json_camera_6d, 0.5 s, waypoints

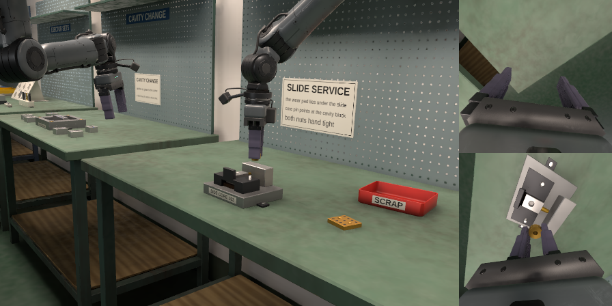R 66 -1 1066, -2 98 21, 23 -20 95, 25. L -363 -133 1360, 13 95 28, -14 30 -94, 94. Base. Camera 336, 2 -98 -20
{"right": {"position": [0.066, -0.001, 1.066], "rotation": [-0.974, -0.070, 0.218, 0.227, -0.196, 0.954], "gripper": 0.025}, "left": {"position": [-0.363, -0.133, 1.360], "rotation": [0.981, -0.084, -0.173, -0.141, 0.297, -0.944], "gripper": 0.094}, "base": [0.000, 0.000, 0.000]}

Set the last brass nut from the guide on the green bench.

{"right": {"position": [0.098, -0.012, 1.120], "rotation": [-0.306, -0.204, 0.930, 0.952, -0.040, 0.304], "gripper": 0.000}, "left": {"position": [-0.363, -0.133, 1.360], "rotation": [0.981, -0.084, -0.173, -0.141, 0.297, -0.944], "gripper": 0.094}, "base": [0.000, 0.000, 0.000]}
